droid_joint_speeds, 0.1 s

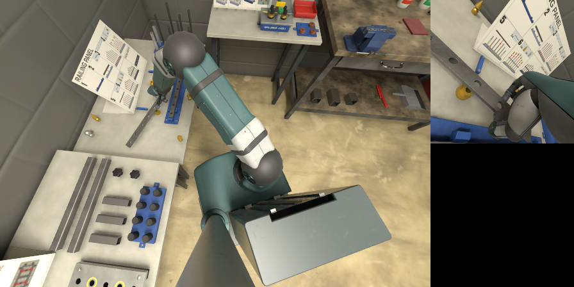R joints -28 53 94 -5 -20, 622 298 66, 14 -15 -98, 73 69 0, 15, tips 17 26 107, 17 66 109, 6 45 63. Torso joints 648. Base. Camera -6 158 814, 35 -10 -93, -28 -96 0

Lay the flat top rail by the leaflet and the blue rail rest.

[-0.04, 0.19, -0.36, 0.06, -0.33, 1.00, 0.000, 0.000, 0.000, 0.000, 0.000, 0.000, 0.000, 0.000, 0.000, 0.000, 0.000, 0.000, 0.00]
